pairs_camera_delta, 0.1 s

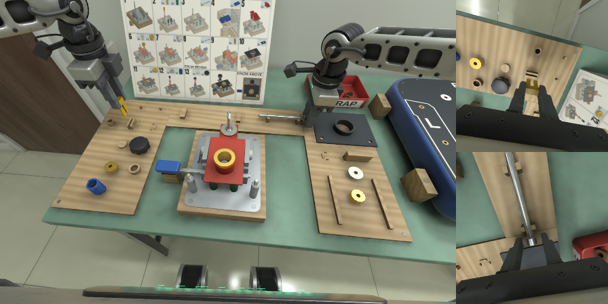R 229 -97 572, 0 57 82, 10 -82 57, 35. L -277 -132 505, 1 58 82, 9 -81 57, 23. Base. Head 2 55. Camera 433, 0 -57 -82

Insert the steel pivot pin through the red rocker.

R: position x=+0 y=-1 z=-1 grip=-35 | L: grip=-23 | head pan=+0.1 tilt=-0.1
